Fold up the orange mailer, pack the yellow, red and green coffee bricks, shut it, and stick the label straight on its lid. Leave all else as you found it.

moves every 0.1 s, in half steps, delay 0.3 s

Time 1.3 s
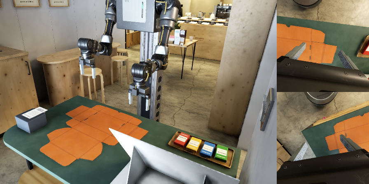C524 R418618569500600500579500439110e437587641 L506638501500600500579500439110e539591571

hold
R499498498
R494492490497496505500
R485480478493488513500
R476466464489480522500
R467450447483472531500
R464438434479466538500
R464424426477458544500
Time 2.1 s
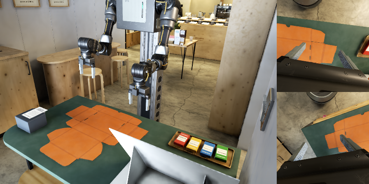C524 R417616567496600498581502442110e436586640 L506638501500600500579500439110e539591571

R469414421478452550500
R476408418479444557500
R487408423482440559500
R496414429485434562500
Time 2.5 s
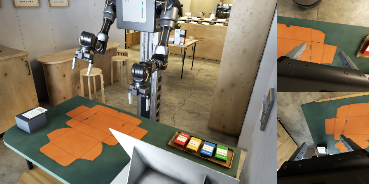C524 R410603554472594480590519462110e425581637 L506638501500600500579500439110e539591571

R505426442491432564500
R510446457498432563500
R508466473506432563500
R502490492515434561500e415418513
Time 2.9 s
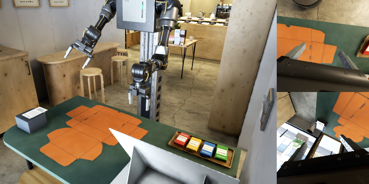C524 R406584538450572452583555496110e408570633 L506638501500600500579500439110e539591571

R491510510522438556500e421420521
R477528528527444551500e428420526
R463542543530450546500e434418530
R451550559534456541500e443422534
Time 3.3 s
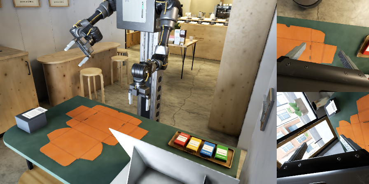C524 R408576531451551429542585531110e389552633 L506638501500600500579500439110e539591571

R441552568537464535500e451430536
R436548573536472529500e461436534
R436544573534478522500e465442535
R440536570529484517500e474450531
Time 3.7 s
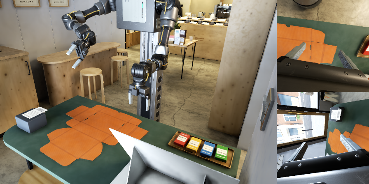C524 R401584540461551423495582557110e375534638 L506638501500600500579500439110e539591571

R451530560525488514500e480462524
R462522549520492511500e486470517
R476514533513496505500e491478510
R486506517
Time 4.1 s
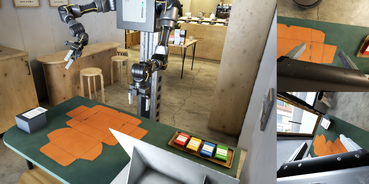C524 R388594555463562430470563572110e367522646 L506638501500600500579500439110e539591571

R495502505502500500500
hold
hold
hold
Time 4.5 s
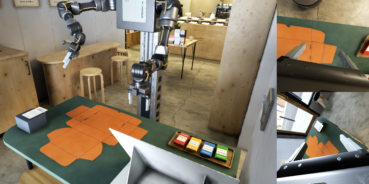C524 R382597563463567435465554576110e365517649 L506638501500600500579500439110e539590571

hold
L501500496496500499500
L503500488492500500500
L505498479485500501500
L507496471478500499500
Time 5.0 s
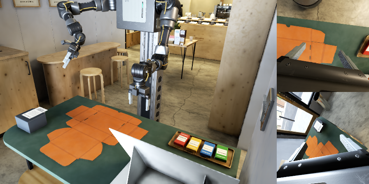C524 R382597563463567436464554576110e365517649 L506638501500600500579500439110e539591571

L504494464471500499500
L501492459465502502500
L497488458460504505500
L489482460457508508500
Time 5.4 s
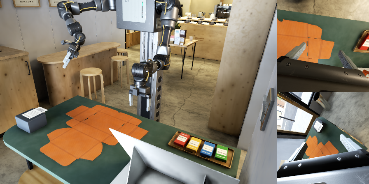C524 R382597563463567435464554576110e365517649 L507638496501599487579492440110e542591571

L475476467454514514500e560504508
L445460473451524517500e560500498
L392430481452540522500e540490477
L339400493452554520500e511480453
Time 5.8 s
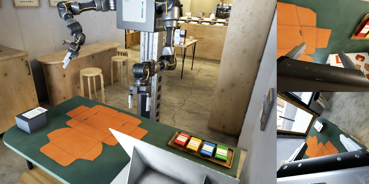C524 R382597563463567435464554576110e365517649 L505635487495591459577478441110e552592571

L310380513455564518500e488470436
L301370536454570514500e474464426
R500500500 L304364557453574508500e464454418
L318370577452576501500e457442412
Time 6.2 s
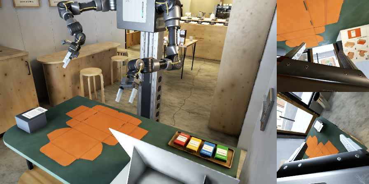C524 R382597563463567435464554576110e365517649 L480619484467570437561465429110e561590566

L340382594451576497500e459432410
L368402607452576493500e463424413
L393420608451574489500e464416416
L422440595449568482500e465410420
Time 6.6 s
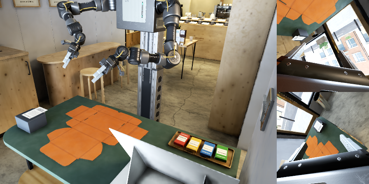C524 R382597563463567435464554576110e365517649 L441592498432548444522441423110e553581550

L447456578448560476500e468404427
L470472559447554473500e472400434
L490486545447550471500e477398441
L506498528450544470500e483400449
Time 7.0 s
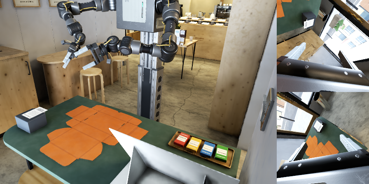C524 R382597563463567436464554576110e365517649 L420577519414540468481417448110e545564533

L518504510454540469500e488400456
L530510495456536467500e492402463
L539512482460530468500e497408470
L545512476464524469500e497412477
